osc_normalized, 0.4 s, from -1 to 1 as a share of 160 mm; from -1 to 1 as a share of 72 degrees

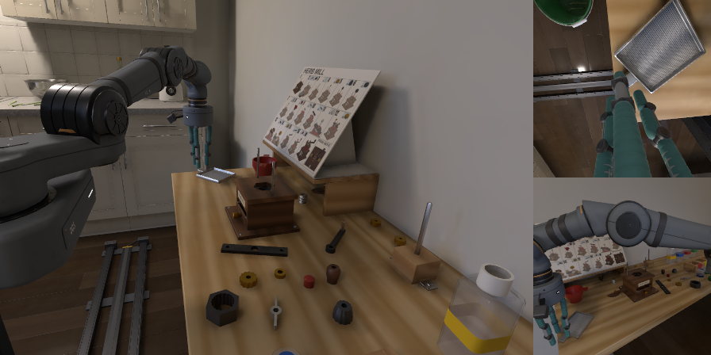R 411 561 38, -1 1 -100, 63 -77 -1, 34. Base. Camera 304 -489 381, 31 88 -36, 95 -31 4

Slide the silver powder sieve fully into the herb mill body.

[-0.013, 0.014, -0.111, -0.004, 0.000, 0.000, 0.47, 0.000, 0.000, 0.000]
